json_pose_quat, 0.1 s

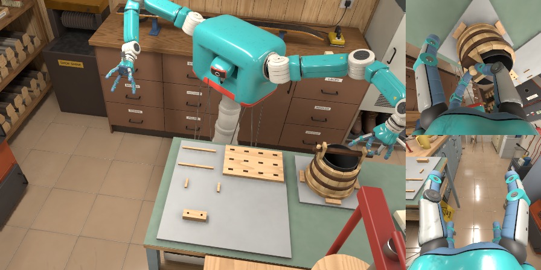R 522 -242 178, 72 60 -35, 27 -70 -66, 126, tips 0 -73 123, 73 0 123, 0 73 123, -73 0 123. L 80 745 208, 18 -19 -96, 79 62 2, 9, tips 0 12 122, 75 0 122, 0 -11 121, -75 0 122. Base. Camera 1152 890 1060, -53 -50 -69, -72 69 5
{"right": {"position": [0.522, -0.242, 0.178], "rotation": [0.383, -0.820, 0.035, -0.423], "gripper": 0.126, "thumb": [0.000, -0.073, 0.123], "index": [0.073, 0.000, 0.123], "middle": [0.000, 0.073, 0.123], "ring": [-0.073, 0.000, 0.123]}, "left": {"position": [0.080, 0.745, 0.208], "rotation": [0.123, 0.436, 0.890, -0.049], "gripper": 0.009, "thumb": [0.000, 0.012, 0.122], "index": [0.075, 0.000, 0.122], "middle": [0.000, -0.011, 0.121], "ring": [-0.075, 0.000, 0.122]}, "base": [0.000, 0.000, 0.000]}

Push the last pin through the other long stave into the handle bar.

{"right": {"thumb": [0.000, -0.072, 0.123], "index": [0.072, 0.000, 0.123], "middle": [0.000, 0.073, 0.124], "ring": [-0.073, 0.000, 0.124]}, "left": {"position": [0.080, 0.745, 0.206], "gripper": 0.000, "thumb": [0.000, 0.009, 0.120], "index": [0.076, 0.000, 0.122], "middle": [0.000, -0.006, 0.118]}}
